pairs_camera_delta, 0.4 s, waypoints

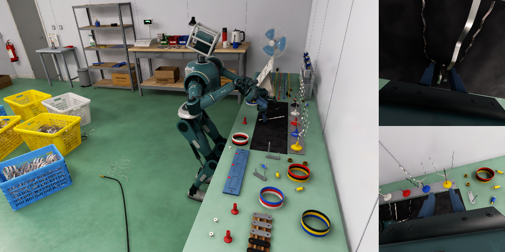R 453 -130 1489, 81 59 1, -33 46 -82, 35. L 566 -52 1867, 22 88 41, -34 46 -82, 35. Base. Camera 887, -6 -88 -47

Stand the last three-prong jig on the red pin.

R: position x=+0 y=+0 z=+0 | L: position x=+0 y=+0 z=+0 grip=-35 | base forward=+0 left=+0 turn_left=+0.0
